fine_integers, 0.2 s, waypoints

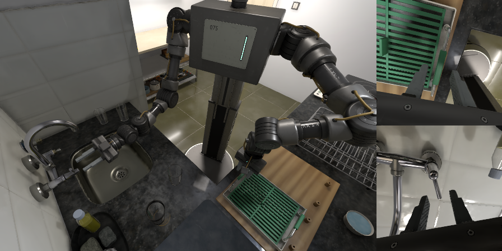R 745 -317 1047, 98 -20 3, 20 89 -40, 36. L 419 259 965, -1 0 -100, -35 -94 0, 40. Base. Camera 876 198 1637, -63 -31 -72, -46 89 3
74495,-31695,104663,-1664,15531,-4913,3644,41855,25879,96480,-30921,5508,108,3982,0,0,0

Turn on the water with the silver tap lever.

77632,-32434,104746,-1756,15554,-4987,3644,41849,25865,96435,-30917,5508,54,3982,26,0,-8
